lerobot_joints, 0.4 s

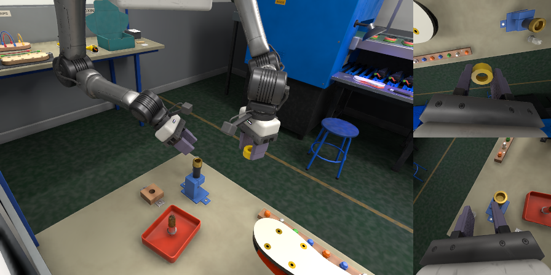R joints -18 10 -27 112 -155 47 -35, 314 -23 984, 46 61 -65, 80 -60 1, 36. L joints 30 11 -43 91 29 -106 134, 486 72 1063, 0 0 -100, -100 1 0, 38. Torso joints 625. Base. Camera 858 -296 1430, -71 43 -56, 47 88 8
{"right_j1.pos": -18.4, "right_j2.pos": 10.2, "right_j3.pos": -27.3, "right_j4.pos": 111.9, "right_j5.pos": -154.6, "right_j6.pos": 46.8, "right_j7.pos": -34.5, "right_grip.pos": 38, "left_j1.pos": 30.1, "left_j2.pos": 11.0, "left_j3.pos": -42.7, "left_j4.pos": 91.4, "left_j5.pos": 28.7, "left_j6.pos": -106.1, "left_j7.pos": 133.7, "left_grip.pos": 41, "t1.pos": 624.6, "forward.pos": 0.0, "left.pos": 0.0, "turn_left.pos": 0.0}

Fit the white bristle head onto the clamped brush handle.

{"right_j1.pos": -21.3, "right_j2.pos": 7.4, "right_j3.pos": -31.2, "right_j4.pos": 104.2, "right_j5.pos": -157.2, "right_j6.pos": 38.1, "right_j7.pos": -37.7, "right_grip.pos": 38, "left_j1.pos": 30.1, "left_j2.pos": 10.9, "left_j3.pos": -42.7, "left_j4.pos": 91.4, "left_j5.pos": 28.7, "left_j6.pos": -106.1, "left_j7.pos": 133.7, "left_grip.pos": 34, "t1.pos": 624.6, "forward.pos": -0.1, "left.pos": 0.0, "turn_left.pos": 0.0}
